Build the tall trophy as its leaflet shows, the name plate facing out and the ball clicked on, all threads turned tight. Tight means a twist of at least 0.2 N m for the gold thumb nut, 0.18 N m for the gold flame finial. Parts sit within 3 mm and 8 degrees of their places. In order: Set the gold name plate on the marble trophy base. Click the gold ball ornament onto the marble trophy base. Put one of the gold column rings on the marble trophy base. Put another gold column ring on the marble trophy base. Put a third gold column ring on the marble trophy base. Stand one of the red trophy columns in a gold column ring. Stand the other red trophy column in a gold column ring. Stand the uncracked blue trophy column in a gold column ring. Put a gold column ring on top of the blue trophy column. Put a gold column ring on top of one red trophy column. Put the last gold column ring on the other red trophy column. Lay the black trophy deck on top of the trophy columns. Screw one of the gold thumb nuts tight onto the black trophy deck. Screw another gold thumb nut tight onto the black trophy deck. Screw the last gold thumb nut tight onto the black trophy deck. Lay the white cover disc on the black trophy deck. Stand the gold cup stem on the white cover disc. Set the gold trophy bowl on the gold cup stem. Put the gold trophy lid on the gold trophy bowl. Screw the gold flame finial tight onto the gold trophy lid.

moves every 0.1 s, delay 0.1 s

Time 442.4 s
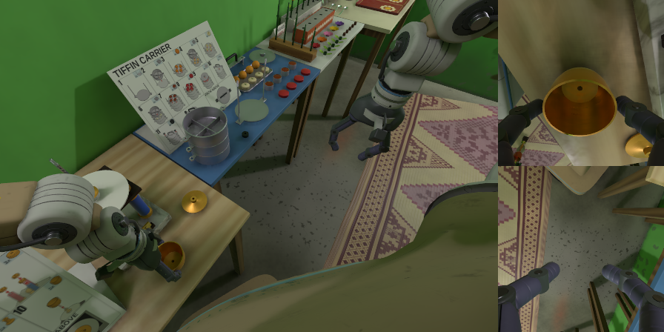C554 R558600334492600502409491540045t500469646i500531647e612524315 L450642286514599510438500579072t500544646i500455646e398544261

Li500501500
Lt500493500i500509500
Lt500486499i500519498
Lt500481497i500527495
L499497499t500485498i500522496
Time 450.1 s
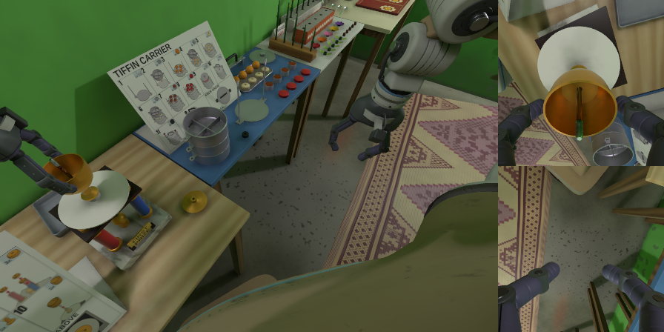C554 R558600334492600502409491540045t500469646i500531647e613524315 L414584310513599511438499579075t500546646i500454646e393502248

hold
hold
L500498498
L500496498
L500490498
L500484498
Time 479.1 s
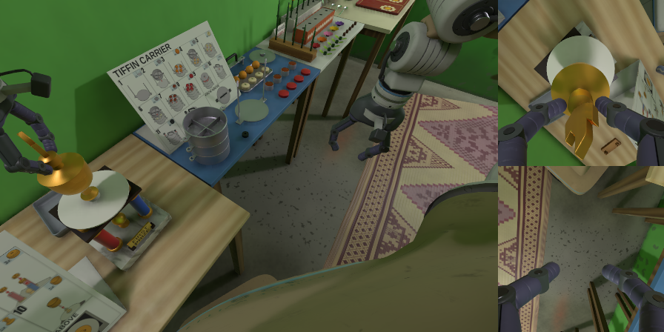C554 R558600334492600502409491540045t500469646i500531647e612524315 L414574309500600499531500405030t500523646i500477646e408497255

Lt500495500i500504500
L500499498
hold
Lt500499500i500501500
Lt500495498i500507498
Lt500490496i500515495
Lt500487495i500519493
hold
L500499498501512500500t500487495i500518493e502496499
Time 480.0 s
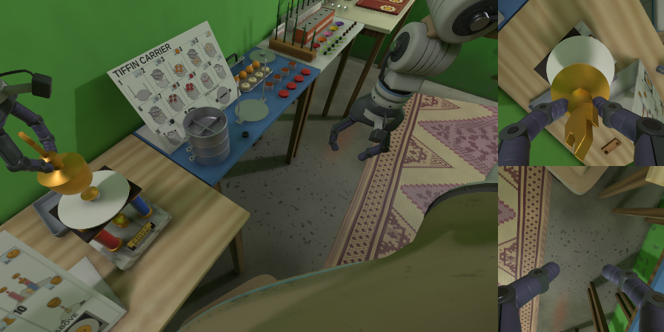C554 R558600334492600502409491540045t500469646i500531647e612524315 L414574309499600499531500405021t500519646i500481646e409497255

L501499498501533500500
L500499498500549500500
L500499499500554499500
L500499499500556500500
L500499498500556500500e505497501
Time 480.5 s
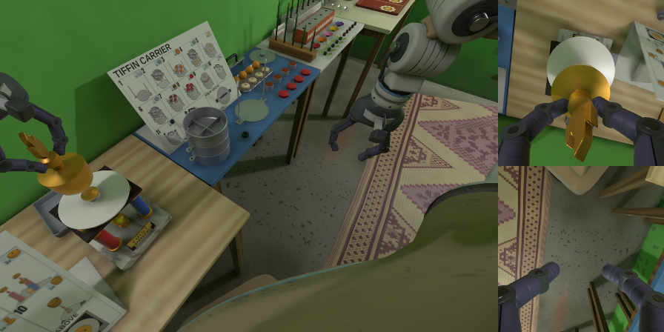C554 R558600334492600502409491540045t500469646i500531647e613524315 L414574310500600500450500413021t500519645i500481646e410493253

L501499498500555500500
L501499498500555500500e502502502
L500499498500555500500
L500499498500556500500e501503503
L500499498500556500500e501503503
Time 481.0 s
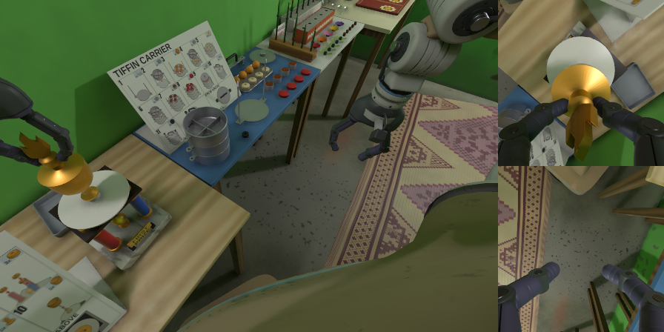C554 R558600334492600502409491540045t500469646i500531647e613524315 L415574310500600500400500497021t500519645i500481646e411492252

L500499498500555500500e501503503
L500499498500555500500e502502503
L500499498500555500500
L500499497500555500500e502501502
L500499497500555500500e500503502
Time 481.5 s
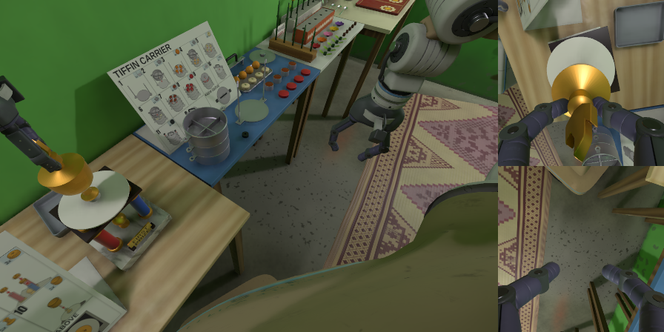C554 R558600334492600502409491540045t500469646i500531647e612524315 L415574310500600500444500583021t500519645i500481646e411492253

L500499498500556500500e500504503
L499499498500556500500
L499499498500555500500e502501501
L499499498501557500500e501502502
L499499498500555500500e500503502
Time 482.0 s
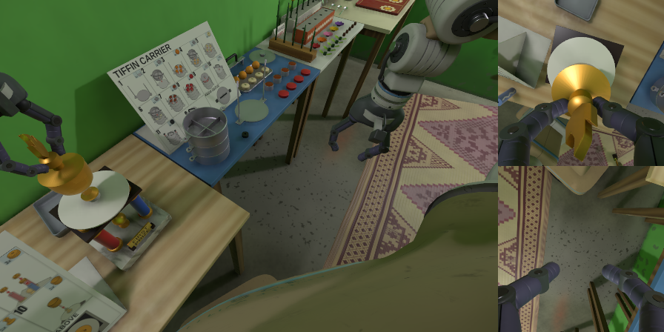C554 R558600334491600502409491540045t500469646i500531647e612524315 L415574310500600500542500591021t500518645i500481646e411493252

L499499498500555500500e502502502
L500499498500556500500e502501502
L500499498500557500500e502501502
L499499499500556500500
L500499499500555500500e505498500
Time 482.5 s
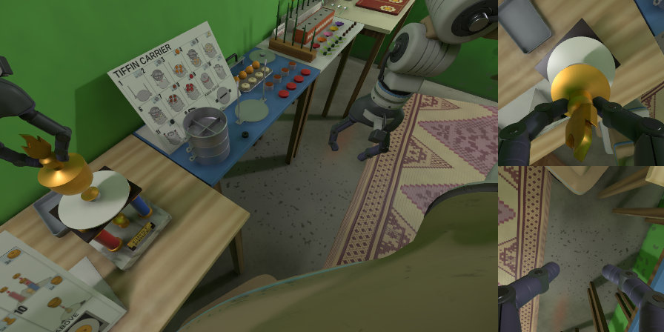C554 R558600334492600502409491540045t500469646i500531647e612524315 L415574310500600500599500512021t500519645i500481646e411492253

L500499498500543500500
L499499499500521499500
Lt500489497i500515495
L500499498501501500500t500493498i500509497
Lt500492497i500511496
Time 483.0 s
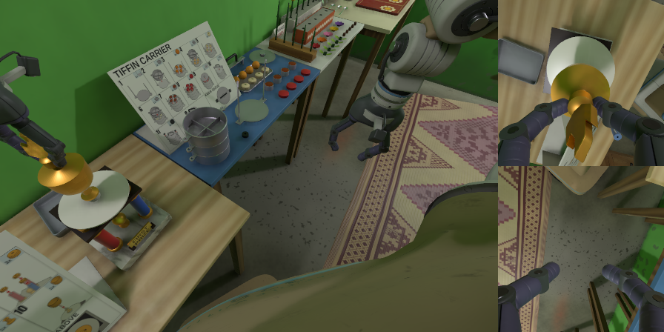C554 R558600334492600502409491540045t500469646i500531647e612524315 L415574310500600500596500472021t500519646i500481646e412491252

Lt500491497i500514496
Lt500495499i500508498
Lt500497499i500504499
L500499499t500499500i500500499
Lt500502500i500498500
Lt500503500i500497500
L499499498i500498500
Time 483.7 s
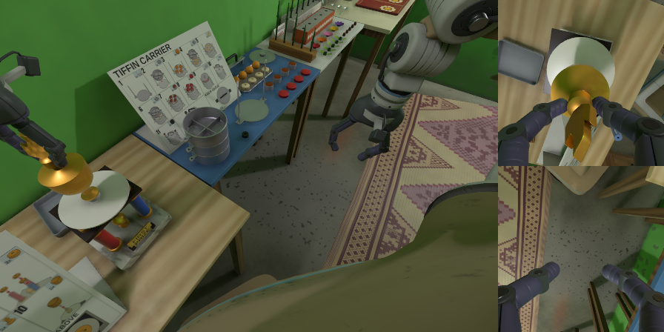C554 R558600334492600502409491540045t500469646i500531647e612524315 L415574310500600500596500472027t500521646i500478646e412491252

hold
L499498498500487500500t500502500
L500498498500466500500
L500499498500451500500
L500500498500446500500
L500499498500444500500
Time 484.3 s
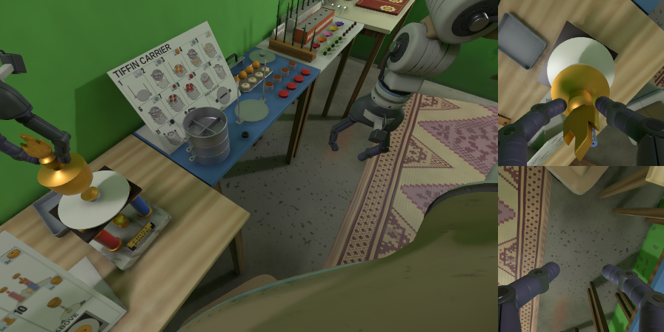C554 R558600334492600502409491540045t500469646i500531647e612524315 L414574310500600500597500523030t500524646i500477646e410494253

L500499498500444500500
L500499498500444500500e500505504
L500499498500445500500e502501502
L500499497500444500500e503500501
L500499497500445500500e503500501
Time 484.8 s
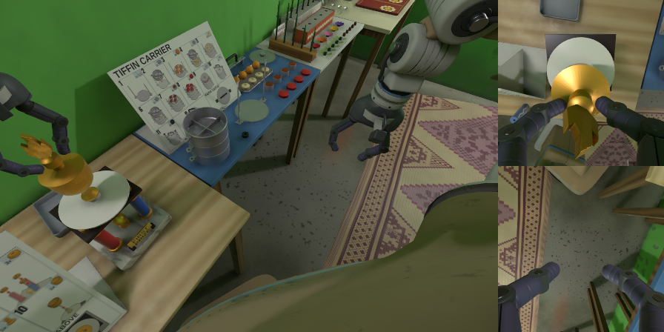C554 R558600334492600502409491540045t500469646i500531647e612524315 L415574310500600500539500592030t500524646i500477646e409496254

L500499498500444500500e503501502
L500499499500445500500e503502503
L499499498500445500500e502502503
L499499498500445500500e502501502
L500499498500445500500e503501502
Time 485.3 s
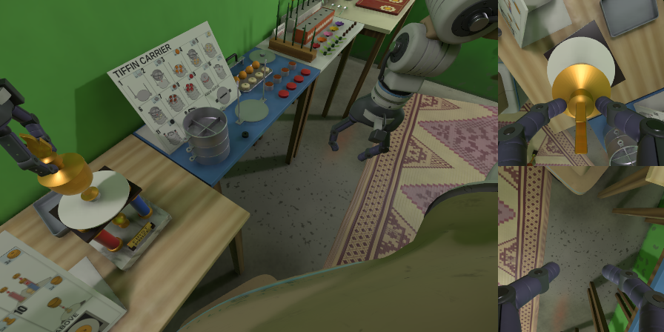C554 R558600334492600502409491540045t500469646i500531647e612524315 L415574310500600500434500576030t500524646i500477646e409496254

L500499498500445500500
L500499498500444500500e502502502
L499499498500444500500e503500501
L500499498500445500500e503500501
L500499498501444500500e501501501
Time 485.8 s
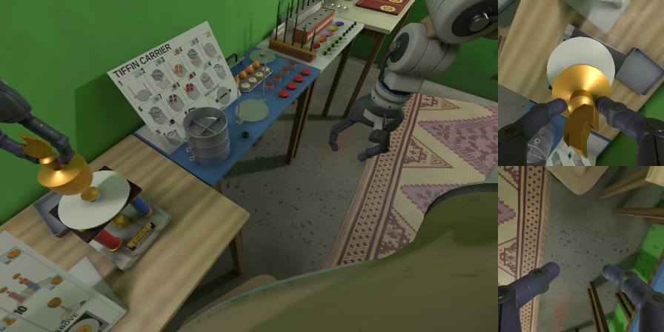C554 R558600334492600502409491540045t500469646i500531647e612524315 L415574310500600500401500484030t500524646i500477646e409496254

L499499498500444500500e501501501
L499499498500444500500e502501502
L500499498500445500500e503501502
L500499498500445500500e502502501
L500499498501444500500e500502502
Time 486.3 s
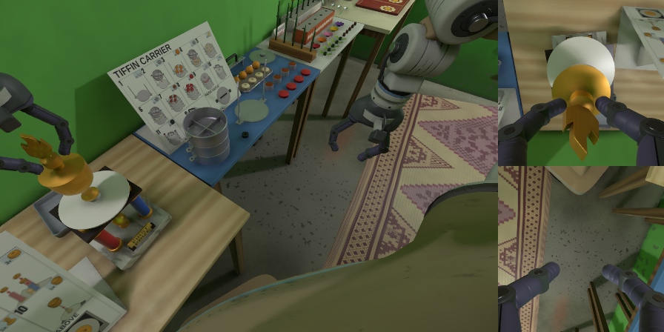C554 R558600334492600502409491540045t500469646i500531647e612524315 L415574310500600500462499408030t500524646i500477646e409496254

L500500498501444500500e500502502
L499500497500457500500
L500499497500479500500
L500499498
hold
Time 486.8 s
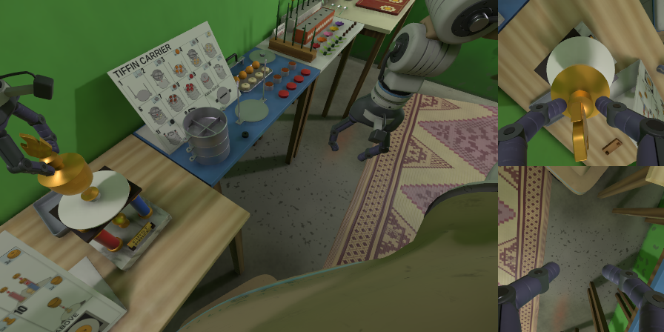C554 R558600334492600502409491540045t500469646i500531647e612524315 L415574309500600500531500405030t500524646i500477646e408497254

hold
Lt500495500i500504500
hold
Lt500495500i500504500
Lt500500499i500504500
Lt500495498i500506498
Lt500490496i500513495
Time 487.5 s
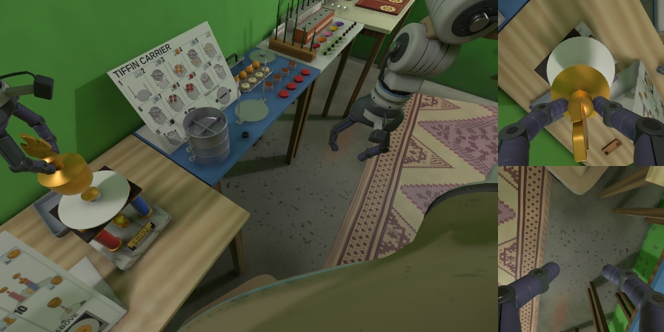C554 R558600334492600502409491540045t500469646i500531647e612524315 L415574310499600500531500405022t500519646i500481646e408497254

Lt500486495i500518492
Li500518493
L500498498500512500500
L500498498500534500500
L500499498500550499500
L500499498500554499500
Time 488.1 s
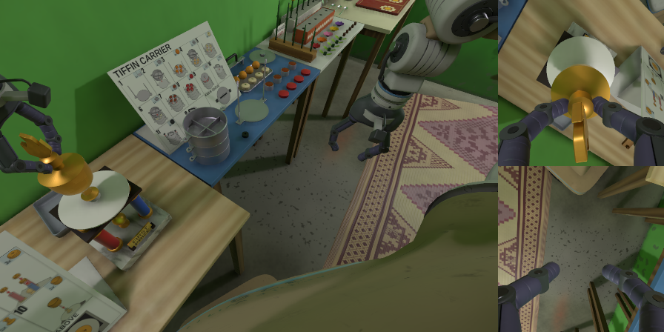C554 R558600334492600502409491540045t500469646i500531647e612524315 L415574310500600500488500401020t500519645i500481646e409495254

L500498498500555500500
L500498498501555500500
L500499498501556500500e502500502
L500498498500555500500
L500498498500557500500e502502503
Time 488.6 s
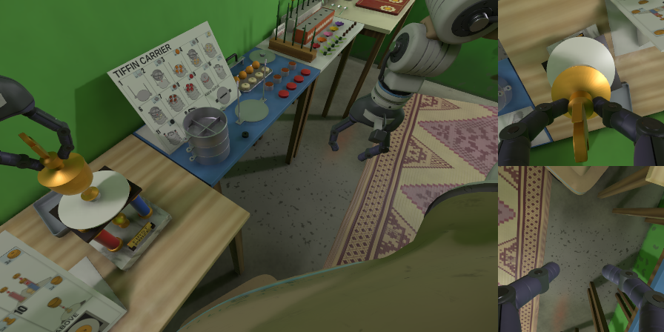C554 R558600334492600502409491540045t500469646i500531647e613524315 L415574310500600500410500457020t500519646i500481646e411493252

L500499498500557500500e501503503
L500499498500556500500e501503503
L500498498500556500500e502502503
L500499498500555500500
L500499498500555500500e503500501
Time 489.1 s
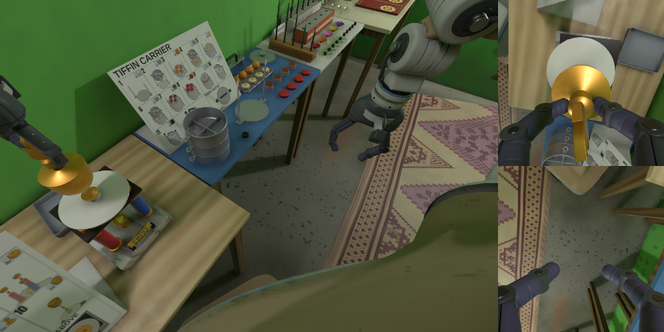C554 R558600334492600502409491540045t500469646i500531647e613524315 L415575310500600500417500556020t500519646i500482646e411493252

L500498498500555500500e501503502
L500499498500555500500e500503502
L500499498500557500500e501502502
L500498498500557500500
L500499498500555500500e502502502
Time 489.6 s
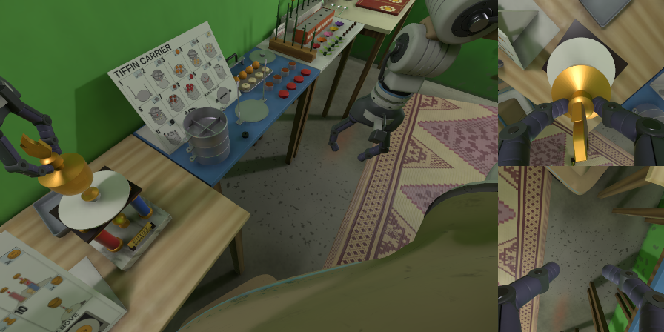C554 R558600334492600502409491540045t500469646i500531647e613524315 L415575310500600500505500600020t500519646i500481646e411492252

L500499498501556500500e500503502
L500499498500556500500e500503501
L500498498500555500500e502501502
L500498498500556500500e501502502
L500499498500556500500
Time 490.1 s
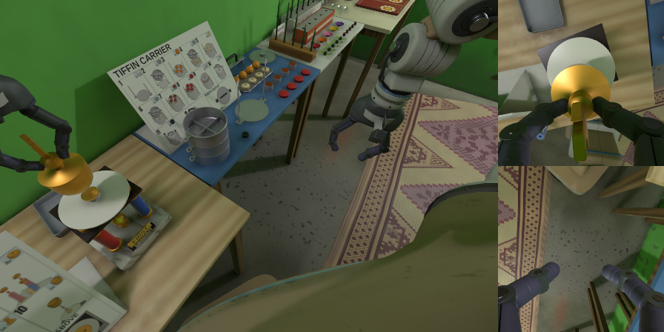C554 R558600334492600502409491540045t500469646i500531647e612524315 L415574310500600500588500548020t500519645i500481646e411493253

L500499498500557500500e503500501
L500498498500556500500
L499499498500543499500
L499499498500521500500
hold
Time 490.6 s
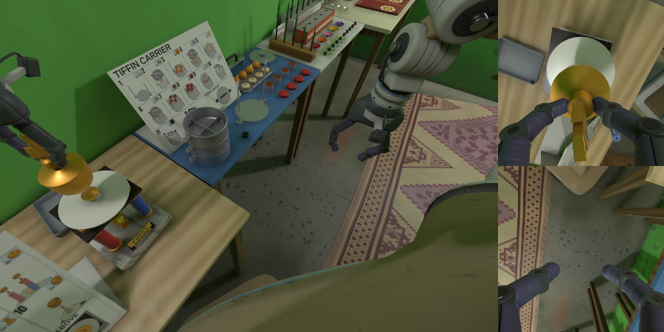C554 R558600334492600502409491540045t500469646i500531647e612524315 L415575310500600500596500471020t500518645i500481646e412491252

hold
Lt500491497i500514495
L500498498t500497499i500505499
Lt500501500i500499500
Lt500503500i500497500
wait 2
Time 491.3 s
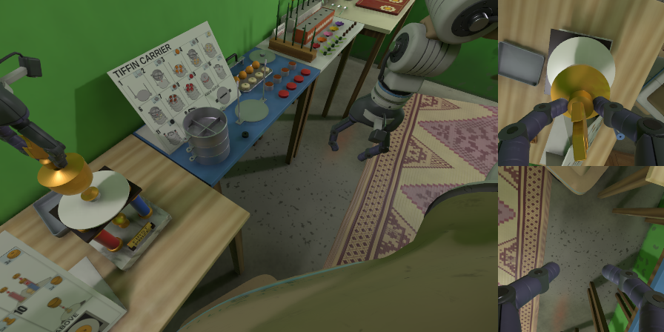C554 R558600334492600502409491540045t500469646i500531647e612524315 L415574310500600500595500470024t500521646i500479646e412491252

L499499498500497500500
L499499498500478500500t500501500
L500499498501457499500i500499500
L500499499501446500500t500502500
L499499498500444500500
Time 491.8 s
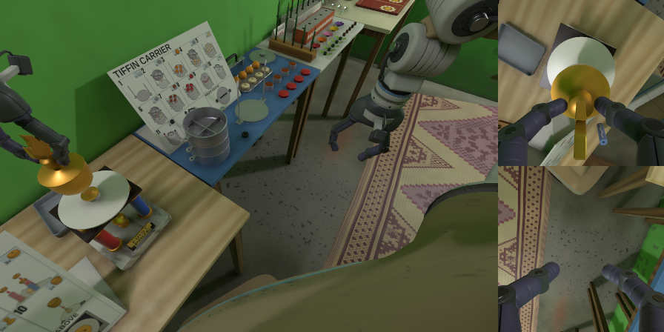C554 R558600334491600502409491540045t500469646i500531647e612524315 L415574310500600500599500511028t500523646i500478646e410493253

L500499498500443500500
L500499498500444500500
L500499498500445500500e502504504
L500499498500444500500e503501502
L500499497500445500500e503501502
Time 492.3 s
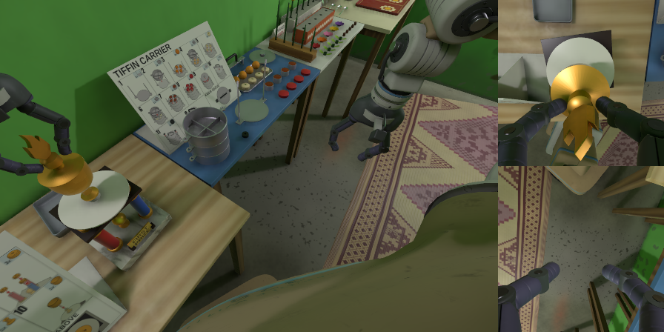C554 R558600334492600502409491540045t500469646i500531647e612524315 L414574310500600500542500591030t500524646i500477646e408496254

L500499498500443500500e503501502
L499499498500444500500e503501502
L500499498500445499500e502502503
L500499498500444499500e502502502
L500499498500444500500e503501502
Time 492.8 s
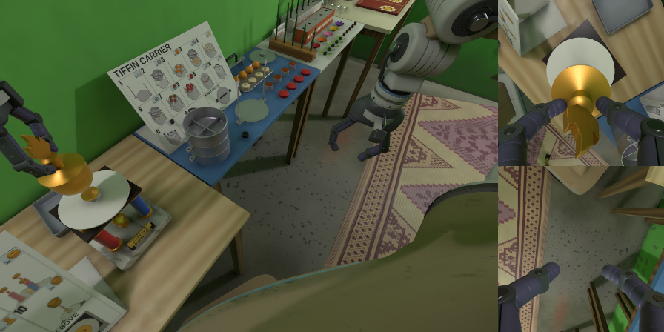C554 R558600334492600502409491540045t500469646i500531647e612524315 L415574310500600500444500583030t500524646i500477646e408496254

L500499498500444500500e503500502
L500499498500444500500e502501502
L499499498500444500500e502502502
L499499498500444500500e502502502
L500499498500445500500e502502502
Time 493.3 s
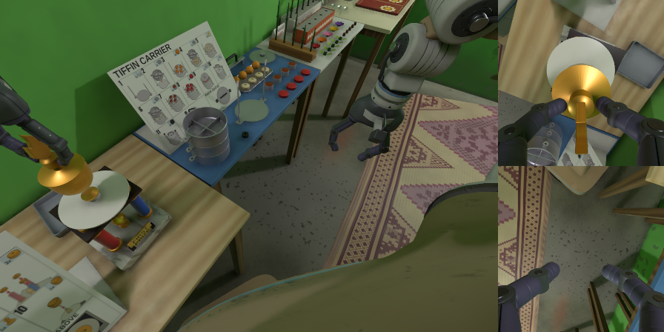C554 R558600334492600502409491540045t500469646i500531647e612524315 L414574310500600500400500495030t500524646i500477646e409496254

L500499498500444500500e502502502
L500499497500444500500e501502502
L500499498500444500500e502501501
L500499498501444500500e502500501
L499499498501445500500e501501501
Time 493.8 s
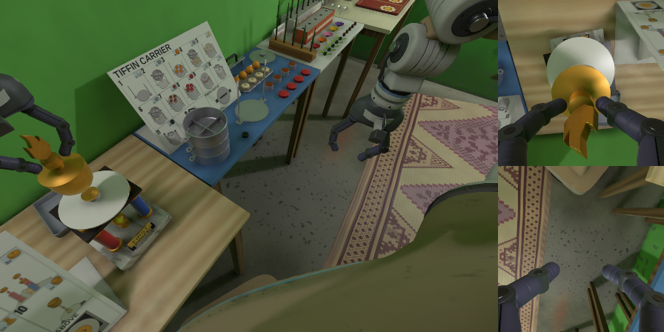C554 R558600334492600502409491540045t500469646i500531647e612524315 L415574310500600500452500412030t500524646i500477646e409496254

L499499498500444499500e501502501
L500500498500447499500
L500500498500466500500
Le502500501
hold
